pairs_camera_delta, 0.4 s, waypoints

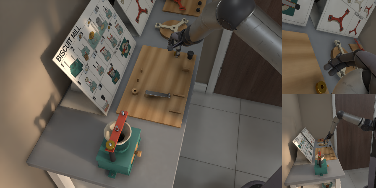R 138 -182 1165, -6 57 82, -28 -80 54, 48, tips 12 9 104, 20 70 105, 5 69 105, -9 34 55. Base. Camera 893, -1 -61 -79

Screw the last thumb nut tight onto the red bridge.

position x=+25 y=-18 z=+46 rotation rx=-2.9 ry=+3.9 rz=-0.6 grip=+1 thumb thumb_x=+0 thumb_y=+0 thumb_z=+0 index index_x=+0 index_y=+0 index_z=+0 middle middle_x=+0 middle_y=+0 middle_z=+0 ring ring_x=+0 ring_y=+0 ring_z=-1 | base forward=+0 left=+0 turn_left=+0.0
